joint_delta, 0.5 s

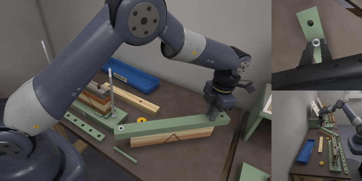R joints 35 57 54 0 68 9, 548 -338 902, 0 0 -100, -70 -72 0, 19. Torso joints 499. Base. Camera 26 -363 1363, 64 45 -62, 58 -81 2

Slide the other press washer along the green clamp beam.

R500490492500518500511 B500500500
